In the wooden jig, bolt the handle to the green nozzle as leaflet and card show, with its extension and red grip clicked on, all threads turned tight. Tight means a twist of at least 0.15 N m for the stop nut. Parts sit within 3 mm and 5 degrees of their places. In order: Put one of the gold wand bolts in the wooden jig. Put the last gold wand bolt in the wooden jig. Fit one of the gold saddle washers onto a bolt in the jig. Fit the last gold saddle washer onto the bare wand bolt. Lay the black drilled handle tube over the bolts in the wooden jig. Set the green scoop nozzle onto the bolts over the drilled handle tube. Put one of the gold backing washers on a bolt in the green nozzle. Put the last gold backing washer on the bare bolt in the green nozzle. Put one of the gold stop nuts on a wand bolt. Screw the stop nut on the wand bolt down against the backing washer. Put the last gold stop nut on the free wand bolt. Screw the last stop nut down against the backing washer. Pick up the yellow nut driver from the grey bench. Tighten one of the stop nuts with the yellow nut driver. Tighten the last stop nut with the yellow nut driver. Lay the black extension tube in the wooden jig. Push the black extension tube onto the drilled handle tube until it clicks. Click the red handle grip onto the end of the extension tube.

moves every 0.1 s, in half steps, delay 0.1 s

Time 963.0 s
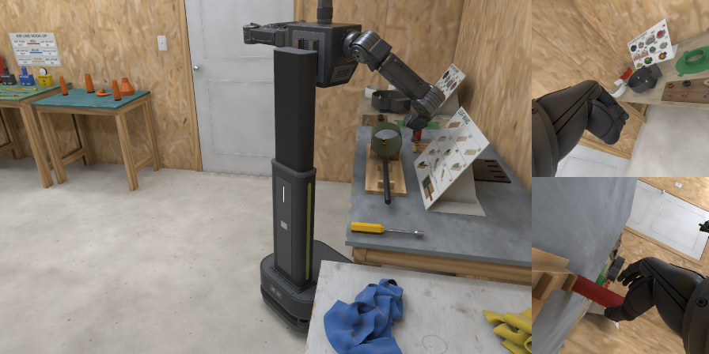C526 R679658716575536555441500581050t512508604i518571605m504571605r490571602l477573592e646598614 L573585826517598513421521443000t517463568i515462604m505464563r491466555l481468550e477550780

R520518514
R522518513
R519516512
R514510509
hold
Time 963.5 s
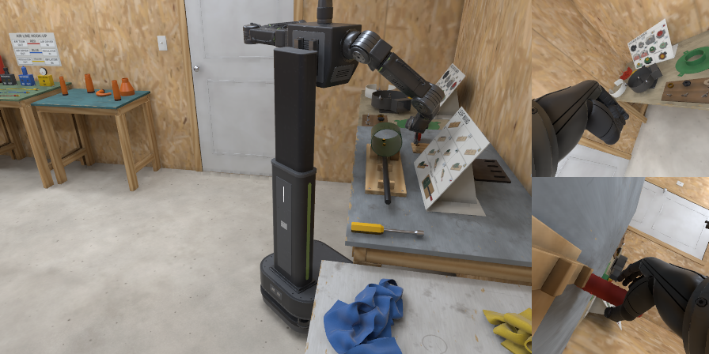C526 R684662720575536555441500581050t512508604i518571605m504571605r490571602l477573592e648598621 L573585826517598513421521443000t517463568i515462604m505464563r491466555l481468550e477550780

hold
R500500497
Rt500504500i500497500m500497500r500497500l500498500
Rt500506500i500495500m500495500r500495500l500495500
Rm500495500r500495500
Rt500505500i500495500m500495500r500495500l500496500
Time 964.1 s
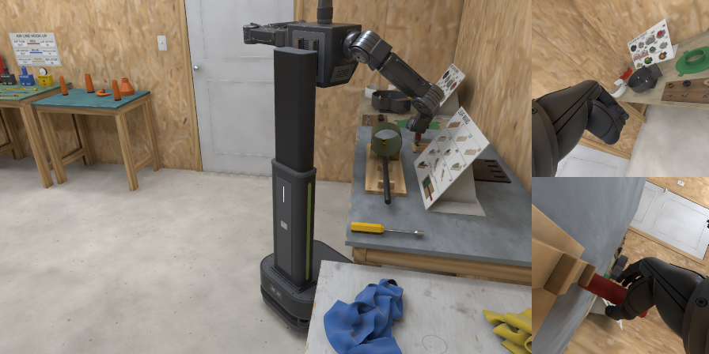C526 R684663720575536555441500581043t512512604i518567605m504567605r490568602l477569592e649598622 L573585826517598513421521443000t517463568i515462604m505464563r491466555l481468550e477550780

Rt500504500i500495500m500495500r500495500l500496500
Rt500504500i500495500m500495500r500495500l500496500
Rt500504500i500494500m500495500r500495500l499496500
Rt500504500i500494500m500495500r500495500l499496500
Rt500504500i500494500m500495500r500495500l500496500
